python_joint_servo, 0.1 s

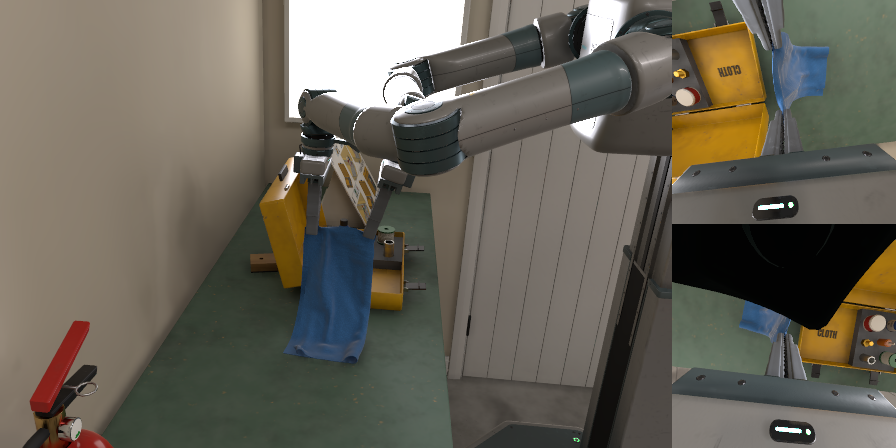R joints 73 1 -93 97 57 -91 97, 550 128 228, 28 0 -96, 0 -100 0, 2. L joints 73 26 -83 85 -107 87 59, 673 126 227, 4 0 -100, 0 100 0, 3. Torso joints 903. Base. Camera 505 1322 738, 9 -92 -38, -99 -11 3
right.servo_j([1.277, 0.012, -1.616, 1.689, 0.988, -1.588, 1.688])
right.gripper.move(0.002)
left.servo_j([1.279, 0.452, -1.450, 1.489, -1.871, 1.512, 1.023])
left.gripper.move(0.003)
torso.move(0.903)
base.move(0.000, 0.000, 0.000)

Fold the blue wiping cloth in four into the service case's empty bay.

right.servo_j([1.376, 0.031, -1.530, 1.774, 1.107, -1.687, 1.710])
right.gripper.move(0.000)
left.servo_j([1.375, 0.448, -1.406, 1.543, -1.786, 1.622, 1.068])
left.gripper.move(0.000)
